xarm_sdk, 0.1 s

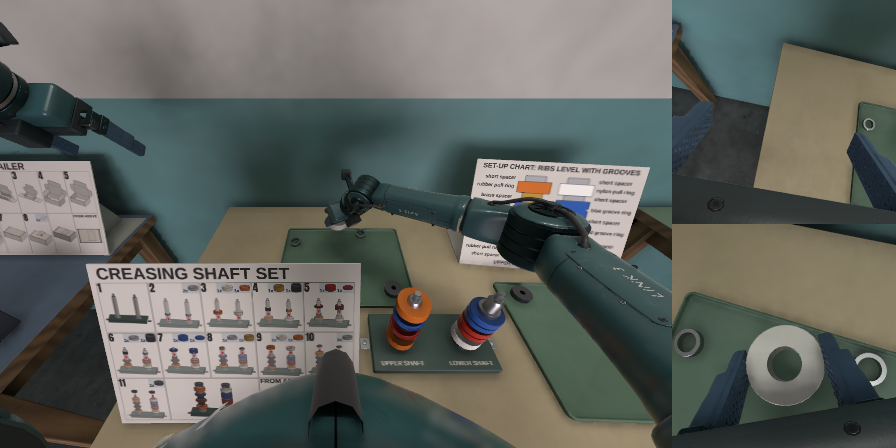R 645 -3 912, 51 29 -81, 49 -87 0, 56. L 502 409 1197, 61 0 -79, 0 -100 0, 110. Base. Head 0 41. Camera 113 0 1360, 75 0 -66, 0 -100 0
right.set_servo_cartesian([644.5, -3.2, 911.8, 179.9, -36.1, 29.7])
right.set_gripper_position(429)
left.set_servo_cartesian([501.9, 409.1, 1197.3, -179.8, -37.9, -0.3])
left.set_gripper_position(850)
base.move(0.0, 0.0, 0.0)
head.move(0.0, 41.3)

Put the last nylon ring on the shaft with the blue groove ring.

right.set_servo_cartesian([644.0, -3.7, 913.9, 179.9, -36.1, 30.0])
right.set_gripper_position(355)
left.set_servo_cartesian([501.8, 409.1, 1197.3, -179.8, -37.9, -0.3])
